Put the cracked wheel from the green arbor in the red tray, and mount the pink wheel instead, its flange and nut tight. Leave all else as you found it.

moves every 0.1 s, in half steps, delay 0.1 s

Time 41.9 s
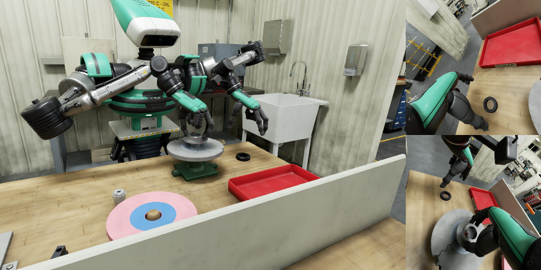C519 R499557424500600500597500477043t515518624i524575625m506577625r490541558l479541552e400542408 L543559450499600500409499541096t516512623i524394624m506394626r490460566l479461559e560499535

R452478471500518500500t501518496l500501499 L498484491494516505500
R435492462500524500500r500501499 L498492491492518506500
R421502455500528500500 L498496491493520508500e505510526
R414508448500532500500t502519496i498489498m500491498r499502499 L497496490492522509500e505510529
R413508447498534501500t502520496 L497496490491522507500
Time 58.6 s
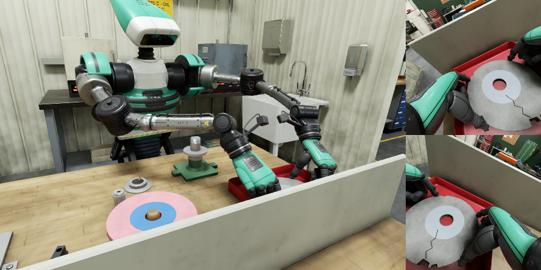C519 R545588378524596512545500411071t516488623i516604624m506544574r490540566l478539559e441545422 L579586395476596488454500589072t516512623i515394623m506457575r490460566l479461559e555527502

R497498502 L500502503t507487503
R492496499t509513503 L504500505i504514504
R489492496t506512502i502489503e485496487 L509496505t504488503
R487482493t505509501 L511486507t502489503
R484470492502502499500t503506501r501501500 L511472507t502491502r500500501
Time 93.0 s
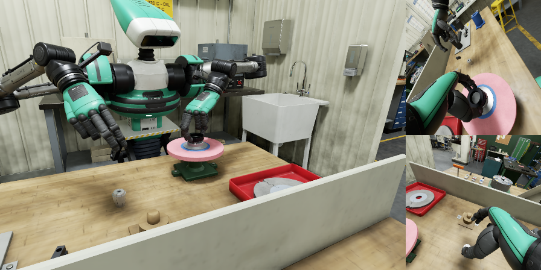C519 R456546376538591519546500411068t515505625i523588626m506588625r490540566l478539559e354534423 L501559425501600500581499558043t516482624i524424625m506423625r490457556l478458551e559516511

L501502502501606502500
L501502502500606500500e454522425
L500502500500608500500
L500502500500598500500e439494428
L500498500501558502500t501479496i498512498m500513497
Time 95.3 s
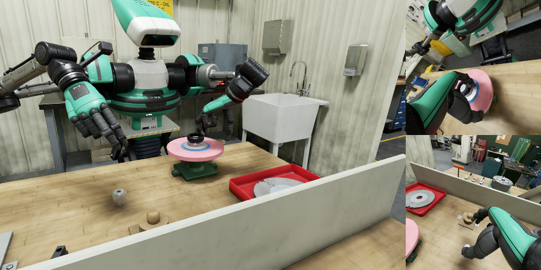C519 R456546377537591519546500411068t515505625i523588626m506588625r490540566l478539559e354533423 L517558424499600500590501457060t515491624i524415625m510417624r490460562l478460557e545520489

L470504442m496501500l500500502
L460506452m497495502
L447506471i500495501m498495502r500499501l500500501
L438506492i500490501m500497501r500499501e487496493
L444506523i501486501m501498500
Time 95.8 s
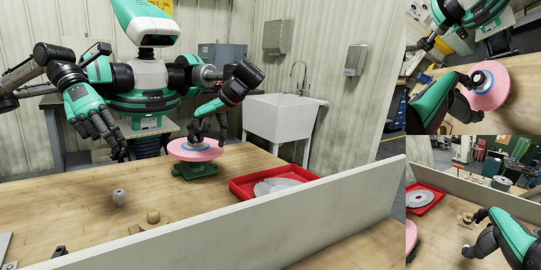C519 R456546376538591519546500411068t515505625i523588626m506588625r490540566l478539559e354533423 L507558412499600500591501458054t515491624i522428624m505416625r490460565l478461559e534520480

L459504548i503481501
L487502558i503484500
L513500559i503493500
L523502553i501503500
L529502543i500507500
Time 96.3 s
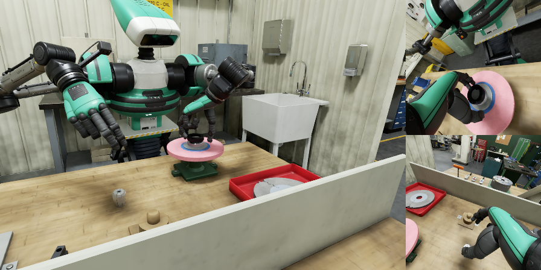C519 R456546377538591519546500411068t515505625i523588626m506588625r490540566l478539559e354533423 L504559426500600499591499458067t515492624i524408625m506412625r490460566l478461559e546521490

L544502527e529498533
L555502508m500504500e515494519
L554500481m500506500
L542502460i500501500m499508500
L515502445m497510500
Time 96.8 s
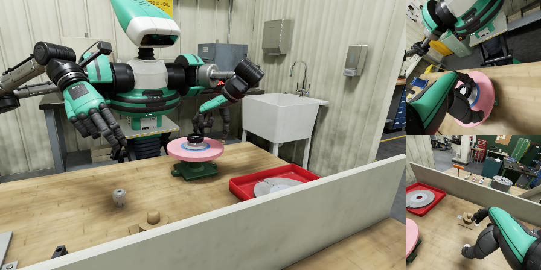C519 R456546377538591519546499411068t515505625i523588626m506588625r490540566l478539559e354533423 L516559426500600500590500457063t515492624i524415625m510413625r490460566l478461559e547521492

L489504440m497507500
L470504442m497501500
L462504451m497495501
L448504472i499494500m498495500
L439504494i499490500m500496500e488498491
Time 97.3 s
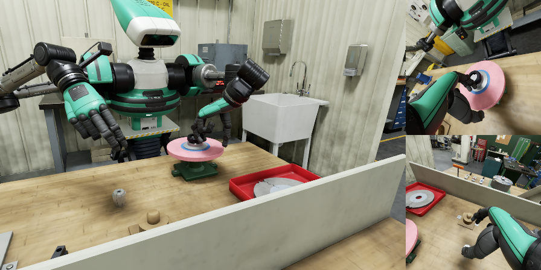C519 R456546376537591519546500411068t515505625i523588626m506588625r490540566l478539559e354533423 L510559413499600500590501457054t515492624i523427625m505419625r490460566l478461559e535520480

L443504522i500485501m501497500e518498514
L457504546i502480501m501498500e541502529
L486502560i502482500
L509500557i503492499
L501502537i501503500
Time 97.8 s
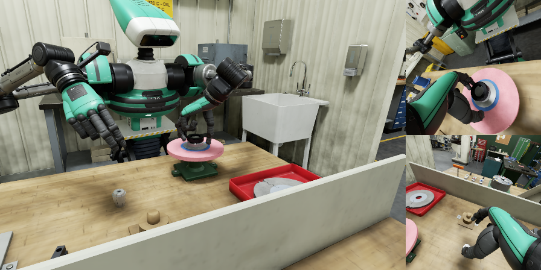C519 R456546377538591519546500411068t515505625i523588626m506588625r490540566l478539559e354533423 L502559423501600499591499458065t515491624i523407625m506415625r490460566l478461559e543520487

L486502518i501507500
L485500507i500508501
hold
hold
L501500502
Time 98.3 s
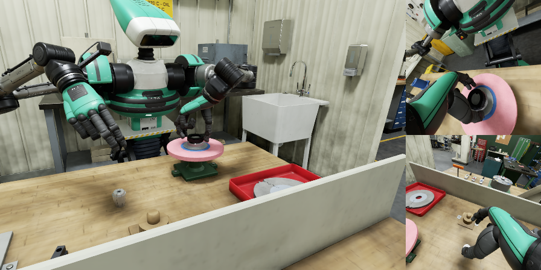C519 R456546376538591519546500411068t515505625i523588626m506588625r490540566l478539559e354533423 L500559425500600500591500458062t515492624i524415626m506415625r490460566l478461559e545521489

hold
hold
L511500494
L522500493
L527500512
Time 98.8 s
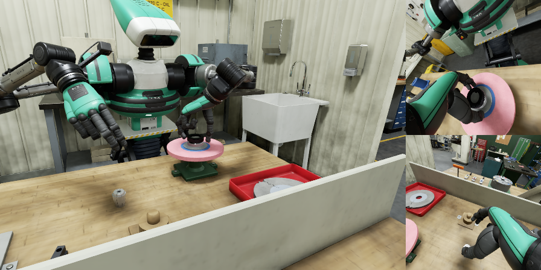C519 R456546376538591519546500411068t515505625i523588626m506588625r490540566l478539559e354533423 L502559424500600500591500458062t515492624i524415626m506415625r490460566l478461559e545521489

L530500532
L545500528e527496532
L556500510m501505500e515494519
L552500482m500507500e495496494
L539502459m499509500e476498473
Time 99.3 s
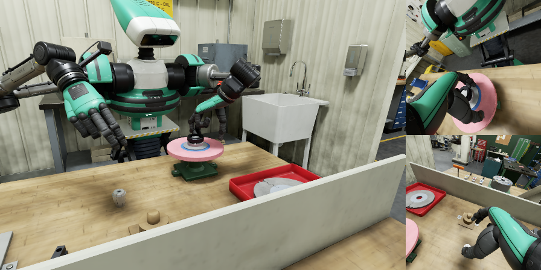C519 R456546377538591519546500411068t515505625i523588626m506588625r490540566l478539559e354533423 L514559428500600500590500457064t515492624i524415626m509410625r490460566l478461559e549521494

L514500446m498509500e461496457
L487500441m496506500e453496456
L470502445e449496454
L461504454m497495501
L449504471i499493500m498494500
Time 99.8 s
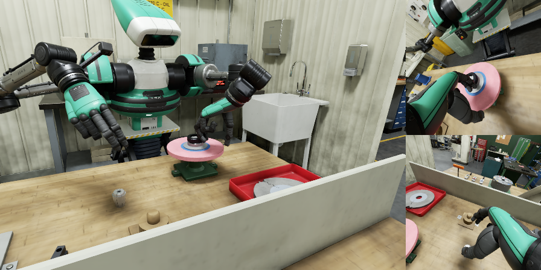C519 R456546376537591519546500411068t515505625i523588626m506588625r490540566l478539559e354533423 L513559415499600500590501457054t515492624i524425625m506420625r490460566l478461559e537520482

L441504493i500488500m500495500
L443504522i501483500
L457504546i503479500
L486502560i503480499m501499500e550502542
L509498557i503491499e546498540
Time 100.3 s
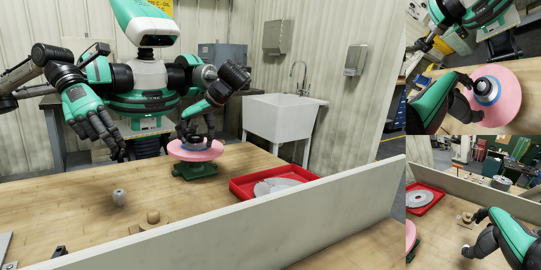C519 R455546376538591519546500411068t515505625i523588626m506588625r490540566l478539559e353533423 L502560420500600500591500458064t515491624i523409625m506415625r490460566l478461559e541521485

L501498537i501502501e529500528
L485500520501498502500i500508501e515502516
L484500505501486502500e513500513
L493498501500466500500
L500500503500436500500i500502500
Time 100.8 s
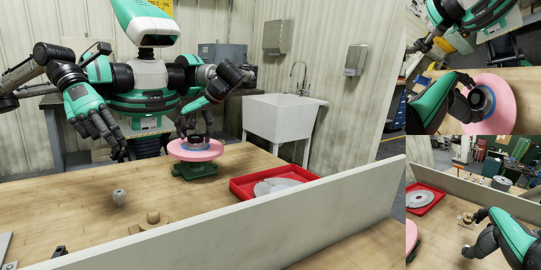C519 R455546376538591519546500411068t515505625i523588626m506588625r490540566l478539559e354533423 L500560425500600500595500469062t515492624i524414625m506415625r490460566l478461559e547521492

L501498502500412500500e553494571
L501498502500400500500
L500498500498398501500e542476574
L499500498498400501500
L499498498498402501500e520452558
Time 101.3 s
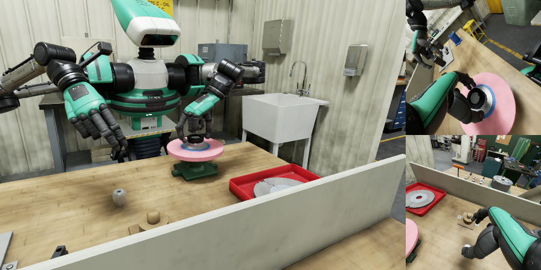C519 R456546377538591519546500411068t515505625i523588626m506588625r490540566l478539559e354533423 L500560425501600501583499555062t515492624i524415625m506415625r490460566l478461559e558516510

L500498500498406501500
L500498500498410501500
L500500500500410500500
L500498500500408500500
L500500500500406500500e468448472
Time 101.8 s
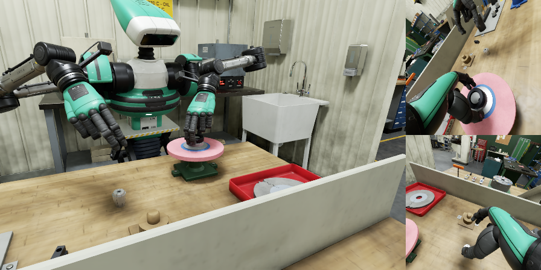C519 R456546377538591519546500411068t515505625i523588626m506588625r490540566l478539559e353533423 L500560425499600501511499599062t515492624i524415625m506415625r490460566l478461559e557503514

L502500499500402497500
L502498499500398497500
L502498499500396497500e437466430
L502500499500396497500
L502500499503396498500e429484429
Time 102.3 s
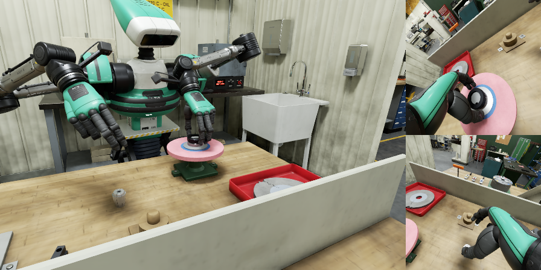C519 R456546377538591519546500411068t515505625i523588626m506588625r490540566l478539559e354533423 L501560424499600499426500567062t515492624i524415625m506415625r490460566l478461559e544493499

L501500502503396498500
L500500503503396498500
L500500503502416499500e449510454
L498500501502458499500
L500498503502488499500
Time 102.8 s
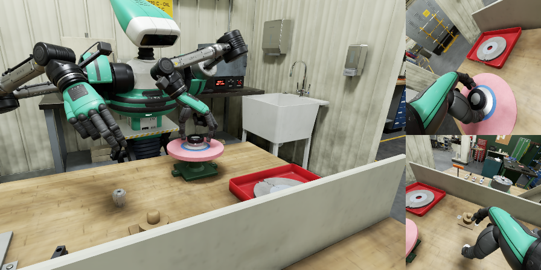C519 R456546376538591519546500411068t515505625i523588626m506588625r490540566l478539559e354533423 L501560424500600500400500497062t515492624i524415625m506415625r490460566l478461559e530494486

hold
hold
hold
Lt500498500i500503500m500502500
Lt500493500i500508500m500508500
L500500500t500488500i500512500m500512500
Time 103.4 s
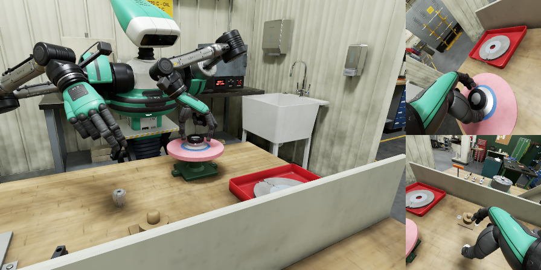C519 R456546376538591519546500411068t515505625i523588626m506588625r490540566l478539559e354533423 L501560425500600500400500496057t515490624i524418625m506417625r490460566l478461559e530494485

Lt500497500i500501500m500501500
Lt501488499i499504500m500503499r500500499l501500499
Lt502476495i499508498m500507497r500500497l501500497
Lt503466491i499515497m499514496
Lr500500497
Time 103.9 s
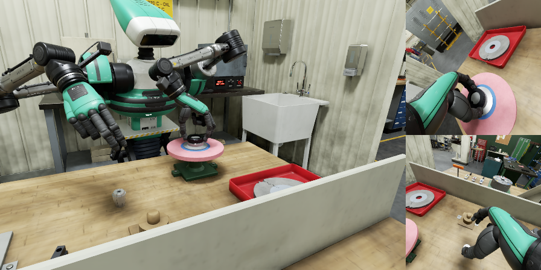C519 R455546376538591519546500411068t515505625i523588626m506588625r490540566l478539559e354533423 L500560425500600500400500497044t515483624i524424625m506424624r490460563l479460557e530494485

L503500500500504500500t503466490i498517497m500516496r500500497l501500498
L504500499500538500500t502467491i498517497m500515496l501499498
L504498499500578500500t502470492i498516497m500514497r500500497l500499498
L503500500500598500500t502472493i499514497m500512497r500499497l500500498e559490556
L502500499500602500500t502476495i499511498m500510498l500500498
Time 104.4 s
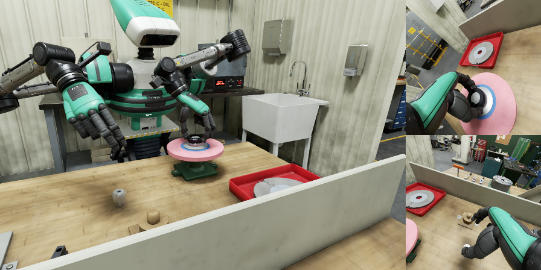C519 R456546377538591519546500411068t515505625i523588626m506588625r490540566l478539559e354533423 L501560425500600501410500543043t515483624i524425625m506425625r490460559l479460554e538493492

L500500500498604501500t501479495i499509498m500508498r500499498l500499498e567508569
L500500500498604501500t501481497i499508499m500507499r500499498l500499498
L500500500498602501500t500483497i499508499m501506499
L500500500498602501500t500482497i499509499m501507499r500499499l500499499e555538564
L498500501498600501500t501481496m500508498r500499499
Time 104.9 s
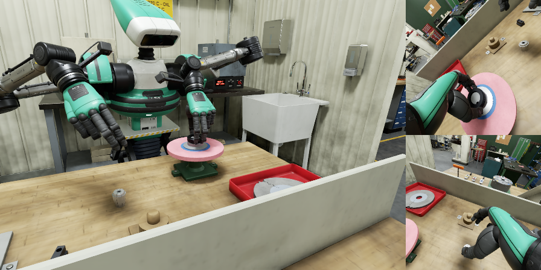C519 R456546377538591519546500411068t515505625i523588626m506588625r490540566l478539559e354533423 L500560424500600501482499598044t515484624i524425625m506424625r490459557l478459551e554499510

L498500501498596501500t501480496m500508498
L498500501498592501500t501480496i499510498m500509498r499499499
L498498501498590501500t501479496i499511498r499499499
L498500501498590501500e510564487
L498500501498592501500m500510497r500499500
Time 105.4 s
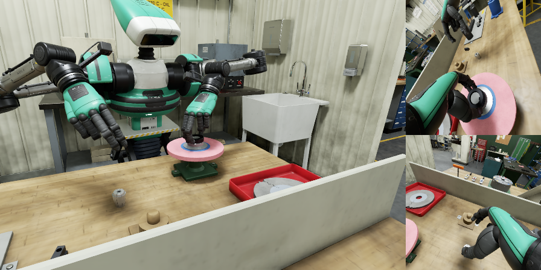C519 R456546376538591519546500411068t515505625i523588626m506588625r490540566l478539559e354533423 L500560425501600500563499577044t515483624i524425625m506424625r490457556l478458551e559512514

L498500501500596500500
L498500501500600500500
L500500503500602500500e462526428
L500500503500602500500
L498500504500598500500e445504426
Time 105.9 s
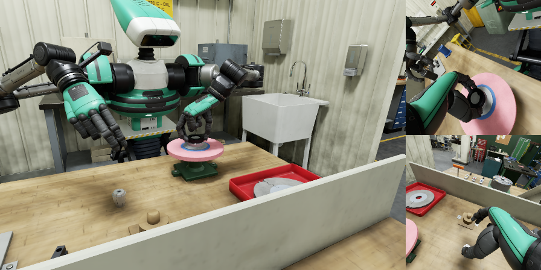C519 R456546376538591519546500411068t515505625i523588626m506588625r490540566l478539559e354533423 L500560425500600500600500495044t514483624i524425625m506424625r490457556l478458551e552522497

L498500504500586500500e446488438
L500500503500574497500t503478495
L500500503500570497500
L500500503500570497500t501477495e448492457
L501500504499570498500t499476495e453478466
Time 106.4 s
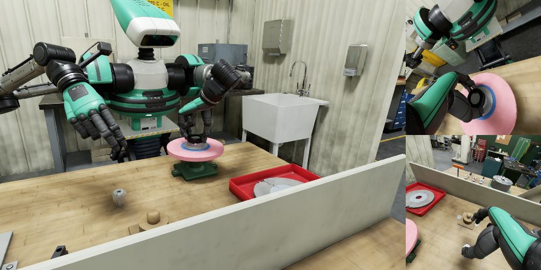C519 R456546376538591519546500411068t515505625i523588626m506588625r490540566l478539559e354533423 L500560425499600500572501431043t519484624i523425625m506426625r490457556l478458551e538520483

L501500504499560498500t496476495i499511498
L500500503500534497500
L498500501t492477495i499509498m501508498
hold
Lt490478495i500507499
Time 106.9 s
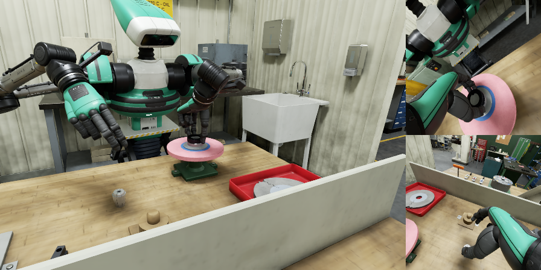C519 R456546377538591519546500411068t515505625i523588626m506588625r490540566l478539559e354533423 L501560426499600501551501414042t521484624i523427625m506425625r490457556l478458551e533518479

L496500501499512498500e491482495
L497500500499540498500e470448491
L497500500499562498500t489478495m501507498e450428485
L494500499498570497500e446428489
L497500500499560498500t488480495i499505499e454448493
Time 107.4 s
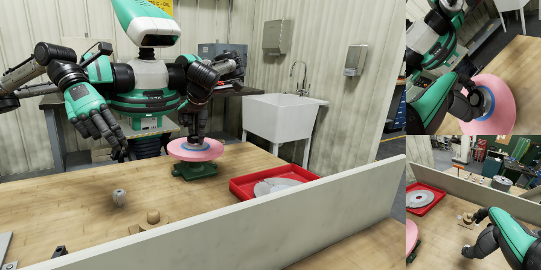C519 R456546376537591519546500411068t515505625i523588626m506588625r490540566l478539559e354533423 L501560425499600500515500401042t520483624i524427625m506425625r490457556l478458551e525506477

L498500501499534498500
hold
L494500502i500506499
Lt488480495
L492500503499504498500t494488498i500504499m500505499
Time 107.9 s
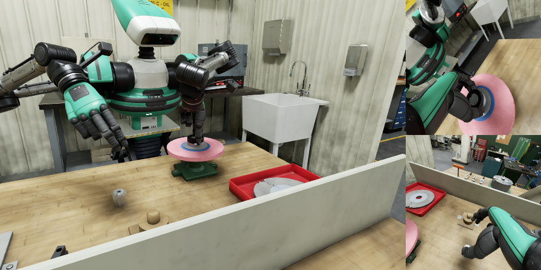C519 R456546376537591519546500411068t515505625i523588626m506588625r490540566l478539559e353533423 L502560425499600501502501400042t519483624i524427625m507425625r490457556l478458551e522503477

L492500503499506498500t499498500i500501500m500501500
L494498502499508498500t500501500i499499500m500499500
L494498502499508498500t498501500i499498500m500498500
L496498501499506498500t497501500i499497500m500497500e492490499
L500492500t498501500i500497500m500497500e494488502
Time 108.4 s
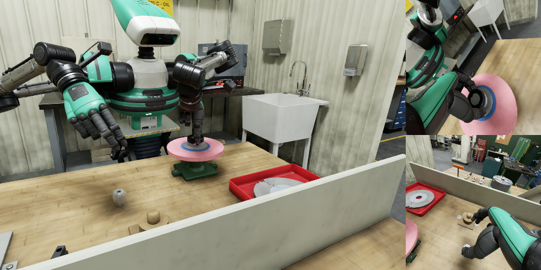C519 R456546376538591519546500411068t515505625i523588626m506588625r490540566l478539559e353533423 L500560425499600501496501400048t521487624i523425625m507423625r490457556l478458551e521502477

L503484500t497505500i500491500m500493500r500502502l500501502e495486504
L506472501498498501500t496512499i501486500m500488500r500503504l500501503e492474506
L511468504498496501500t496516499i500482500m499483500r500502506l501502505e496470511
L517464509498490504500t497517500i500482500m499482501l500501503e510472515
L528468513499482508500t499514499i500483499m499483500r500500503l501502504e527480522
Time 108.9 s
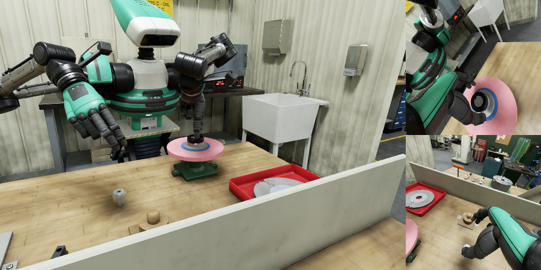C519 R456546377538591519546500411068t515505625i523588626m506588625r490540566l478539559e354533423 L502553426498600499500499400083t516503624i523405626m506405625r490460561l478460556e521496479

L539474518498476514500t500509499m500489500r500500502e551494529
L548478523500472516500t500504499r500500502l501501503e564506534
L553480525500470516500r500500502e566510539
L551480523498470517500r500500502
L550480525498470517500r500500502l500500501
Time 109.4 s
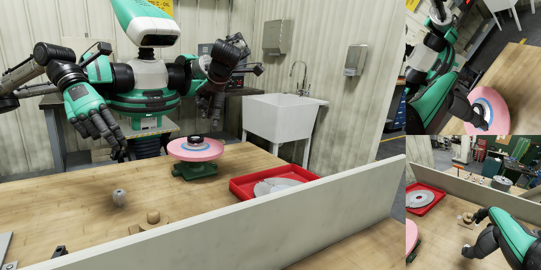C519 R456546376538591519546500411068t515505625i523588626m506588625r490540566l478539559e354533423 L514546432484599495525499403096t515512623i524394624m506394625r490460565l479461559e537496489

L550480525498470517500
L551480523498470517500
L550482525500470516500e540502548
L544484521500474516500
L534486517499478511500
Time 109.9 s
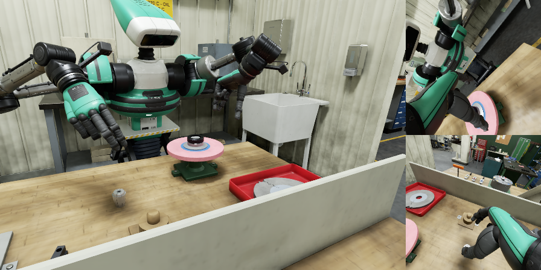C519 R456546377538591519546500411068t515505625i523588626m506588625r490540566l478539559e354533423 L527541438472595487551503414096t515512623i524394624m506394625r490460566l478461560e549498502

L523490513501486507500
L513494507501492504500
hold
hold
hold
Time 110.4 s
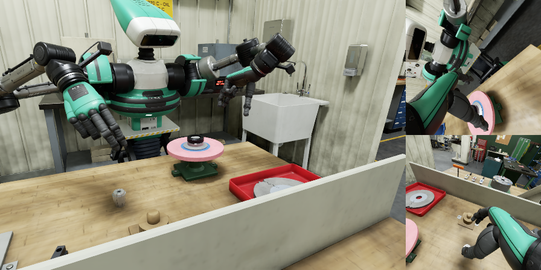C519 R456546376538591519546500411068t515505625i523588626m506588625r490540566l478539559e354533423 L530540440469594485557505418096t515512623i524394624m506394625r490460566l478461560e551498506

hold
hold
hold
hold
hold
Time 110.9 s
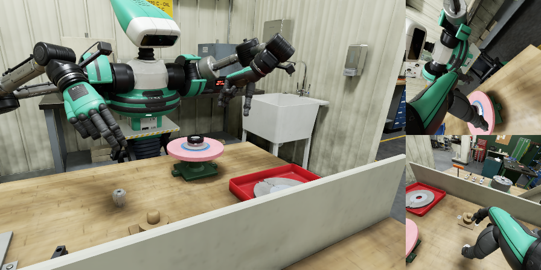C519 R456546377538591519546500411068t515505625i523588626m506588625r490540566l478539559e354533423 L530540440469594485557505418096t515512623i524394624m506394625r490460566l478461560e551498505

hold
hold
hold
hold
hold
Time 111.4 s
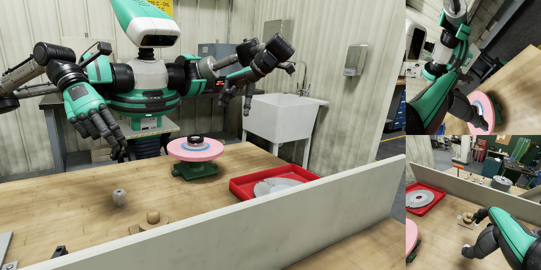C519 R456546377538591519546500411068t515505625i523588626m506588625r490540566l478539559e354533423 L530540440469594485557505418096t515512623i524394624m506394625r490460566l478461560e551498505

done
